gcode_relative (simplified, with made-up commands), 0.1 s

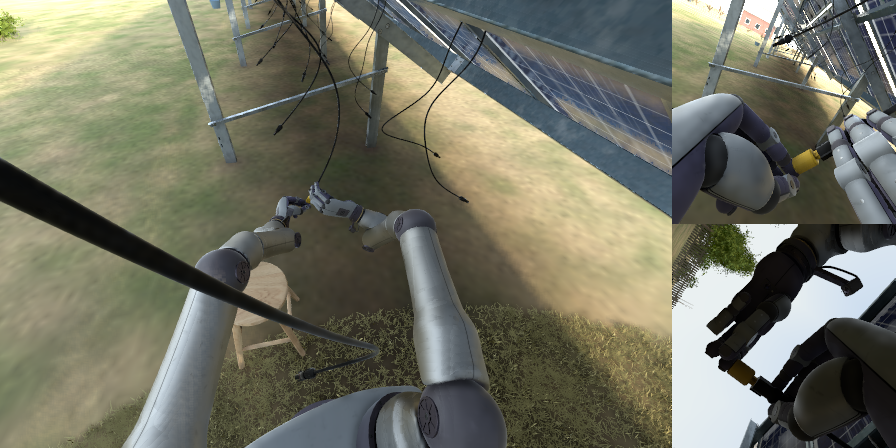R 737 -239 842, 94 26 23, -33 87 37, 10, tips 16 42 136, 24 68 139, 5 68 139, -13 63 134. L 740 -198 781, 24 -86 -44, -97 -21 -12, 0, tips 16 -45 136, 23 -57 138, 6 -54 137, -11 -29 76. Camera 44 -30 1444, 63 -26 -73, -38 -93 0

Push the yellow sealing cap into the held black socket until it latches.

T1 G91 G1 X0.0 Y0.0 Z0.0 A0.0 B0.0 C0.0 S0.0
T2 M100 (ring) 0.0 -0.1 1.1
